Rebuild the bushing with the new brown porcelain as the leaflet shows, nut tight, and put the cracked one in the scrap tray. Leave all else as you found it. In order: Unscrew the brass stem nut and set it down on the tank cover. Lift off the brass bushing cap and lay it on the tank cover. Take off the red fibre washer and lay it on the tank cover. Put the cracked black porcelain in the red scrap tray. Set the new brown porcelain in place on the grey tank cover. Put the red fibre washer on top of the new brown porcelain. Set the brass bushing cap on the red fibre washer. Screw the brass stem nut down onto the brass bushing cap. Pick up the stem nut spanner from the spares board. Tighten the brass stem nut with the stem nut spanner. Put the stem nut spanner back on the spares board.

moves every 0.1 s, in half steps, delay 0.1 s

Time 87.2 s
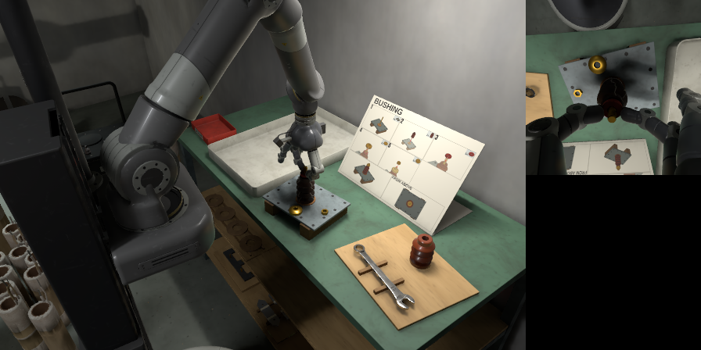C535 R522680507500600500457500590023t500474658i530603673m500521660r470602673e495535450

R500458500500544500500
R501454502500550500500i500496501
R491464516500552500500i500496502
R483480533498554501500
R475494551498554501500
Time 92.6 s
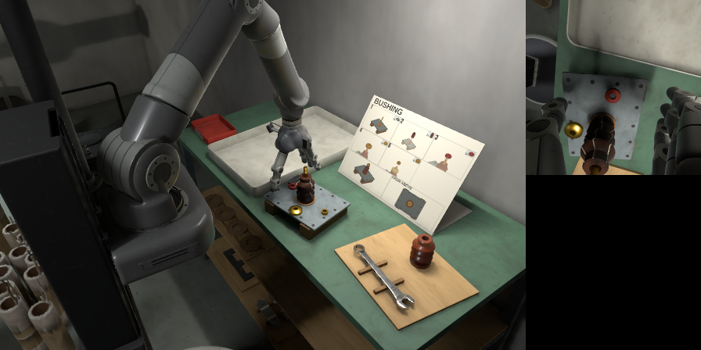C535 R514693524500600500571500570152t500412677i530591677m500589679r470590680e484545472

R500494500500496500500t500506500i500491501m500493500r500493498
R500480500500486500500t500512500i500487501m500488500r500489498
R500460500500472500500i500488500m500489500
R500440500500458500500t500509499i500490499m500489499r500495497
R500428500500448500500t500507499i500490499m500489499r500492498
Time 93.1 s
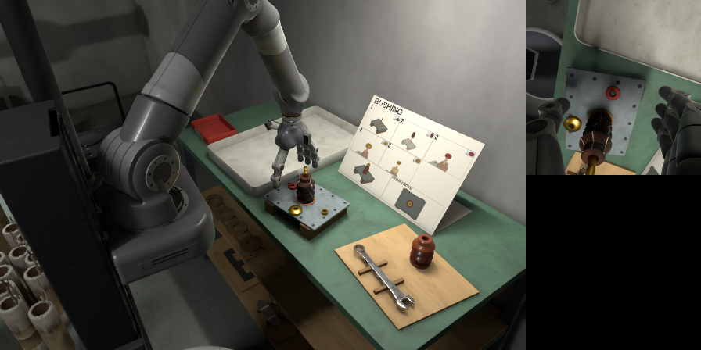C535 R514688524500600500563500578137t500419677i530578679m500579678r470578679e484542469

R502424499500444500500t500507500i500489500m500489500r500490500
R504430494498442501500t500506500i500488500m500488500r500488500
R509442484498442501500t500507500i500488500m500487500r500488500
R514460471498442501500t500508500i500488500m500488500r500488500
R520476458498444501500t500509499i500488500m500488500r500488500
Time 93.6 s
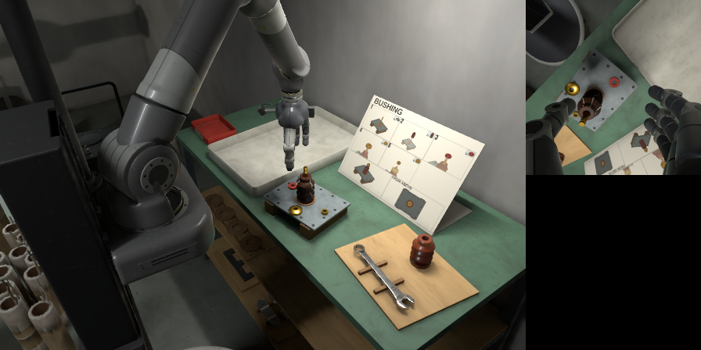C535 R515669522500600501513499599109t500428676i530561678m500561678r470564678e484532457

R526488451500444500500t500509499i500489500m500495500r500488500
R527496449500446500500t500510500i500495500m500495500r500490500
R525500454498454501500t500510500i500496500m500495500r500495500
R518500465498468501500t500511500i500498500r500497500
R512500480500480500500t500504500i500499500m500500501r500499500
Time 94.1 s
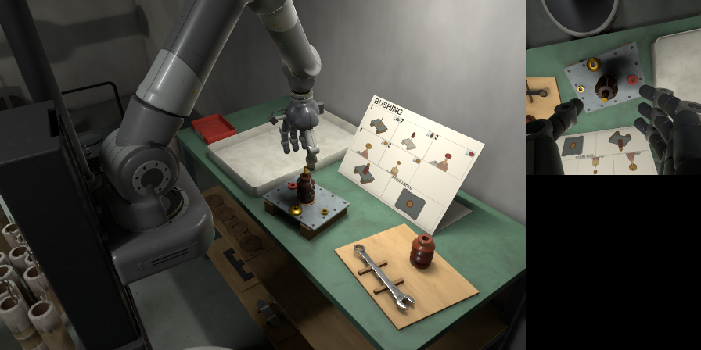C535 R521666509500600500462500593085t500441676i530548678m500549678r470548678e488528446

R503500492t500502500i500498500m500497500r500497500
Rt500502500i500499500m500499500r500499500
Rt500505500
hold
R501508497t500502500i500499500m500499500r500499500
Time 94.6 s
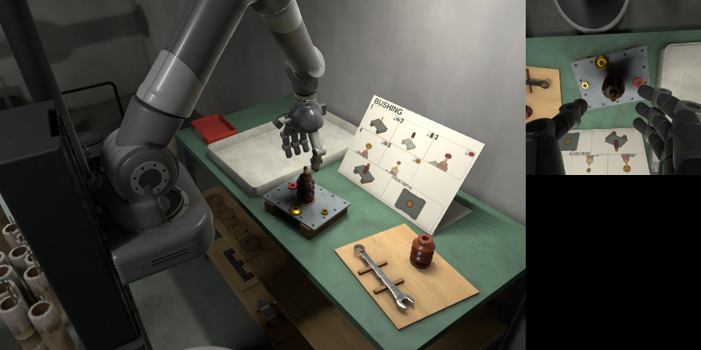C535 R523666507500600500454500589076t500447676i530546678m500546678r470546678e489528444

R501522497r500499500
R501536497t500502500i500501500m500501500r500501500
R501546497i500501500m500501500r500501500
R500550500
R500552500
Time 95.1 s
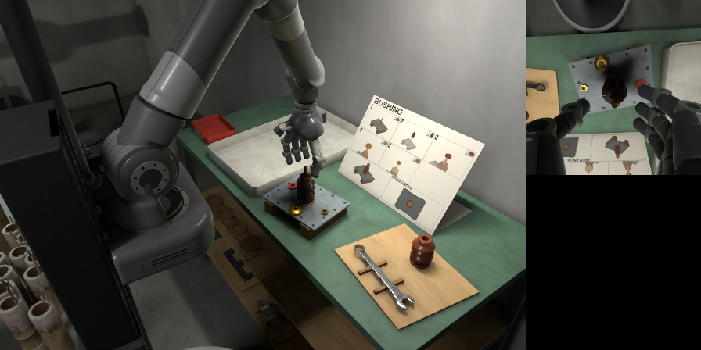C535 R523673506500600500454500589073t500450676i530546678m500546678r470546678e492531447

R500552500
R500552500
R500544500
R499534498
R499520498
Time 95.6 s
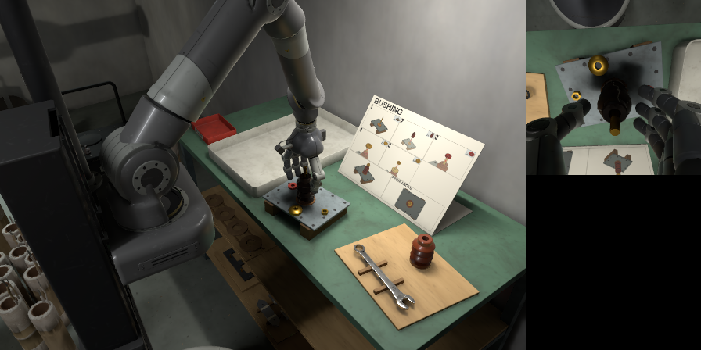C535 R523687506500600500454500589072t500451676i530547678m500547678r470546678e497539453

hold
R500500500
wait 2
Rt500508500i500492500m500492500r500492500
Rt500512500i500488500m500488500r500488500
Rt500512500i500488500m500488500r500488500
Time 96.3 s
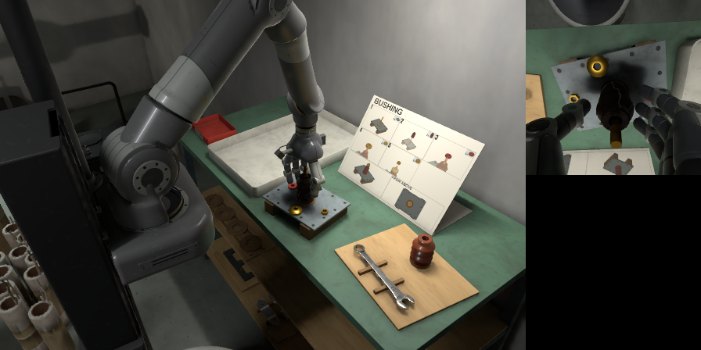C535 R523690506500600500454500589070t500452676i530545678m500545678r470545678e498541454

Rt500512500i500488500m500488500r500488500
Rt500512500i500488500m500501500r500488500
Rt500500499i500488500r500488500
Rt500504498i500500499m500494498r500500499
Rt500514496i500498498m500485497r500498498
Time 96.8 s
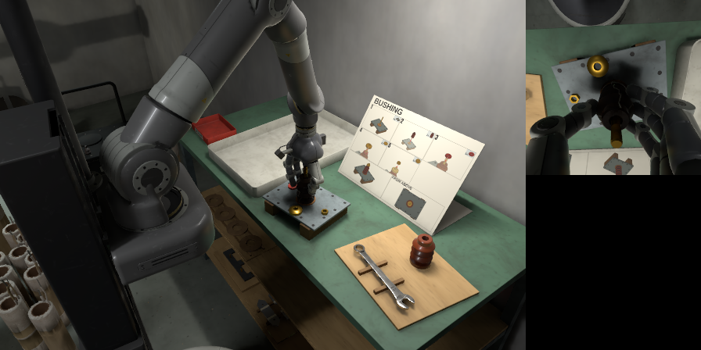C535 R523690506500600500454500589049t500465677i530528678m500538679r470528678e498540454

Rt500525492i500494497m500481496r500493497
Rt500528490i500490497m500481496r500490497
Rt500527490i500490497m500477495r500490497
Rt500527490m500475494
Rr500494498
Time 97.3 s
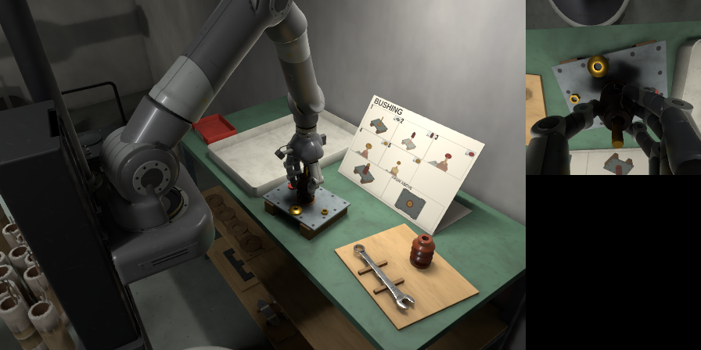C535 R523690506500600500454500589045t500469675i530522676m500537678r470521676e498541454

hold
hold
R499480503
R499456503
R499436503500500500500
R499428503501500502500
